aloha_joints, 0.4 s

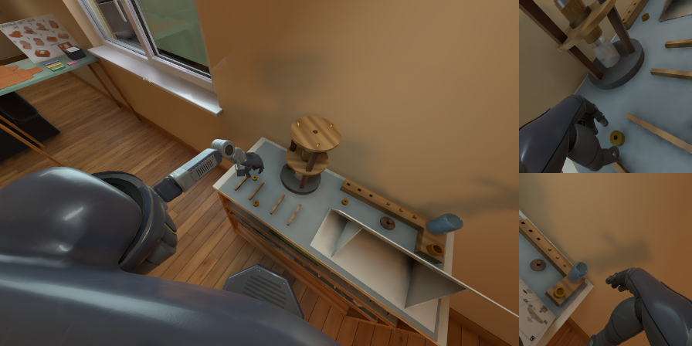R joints 86 57 -37 82 61 -95 -30, 392 -572 301, 0 0 -100, 100 0 0, 96, tips 15 -12 123, 21 106 124, 4 106 125, -13 107 122, -28 104 102. L joints 63 43 -84 77 65 -53 -38, 518 233 53, 0 0 -100, -74 68 0, 22, tips 15 -21 125, 15 -72 126, 6 -44 75, -10 -40 66, -21 -39 60. Torso joints 654. Base. Head 23 55. Camera 99 27 725, 53 23 -82, 39 -92 0
[1.107, 0.758, -1.465, 1.339, 1.134, -0.927, -0.658, 0.23, 0.015, -0.021, 0.125, 0.015, -0.072, 0.126, 0.006, -0.044, 0.075, -0.010, -0.040, 0.066, -0.021, -0.039, 0.060, 1.498, 0.998, -0.646, 1.439, 1.061, -1.664, -0.519, 1.00, 0.015, -0.012, 0.123, 0.021, 0.106, 0.124, 0.004, 0.106, 0.125, -0.013, 0.107, 0.122, -0.028, 0.104, 0.102, 0.654, 0.000, 0.000, 0.000, 0.403, 0.958]

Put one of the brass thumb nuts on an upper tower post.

[1.093, 0.719, -1.467, 1.268, 1.139, -0.880, -0.722, 0.24, 0.015, -0.020, 0.125, 0.015, -0.073, 0.126, 0.006, -0.044, 0.075, -0.010, -0.040, 0.066, -0.021, -0.039, 0.060, 1.498, 0.998, -0.646, 1.439, 1.061, -1.664, -0.520, 1.00, 0.015, -0.012, 0.123, 0.021, 0.106, 0.124, 0.004, 0.106, 0.125, -0.013, 0.107, 0.122, -0.028, 0.104, 0.102, 0.654, 0.000, 0.000, 0.000, 0.402, 0.959]
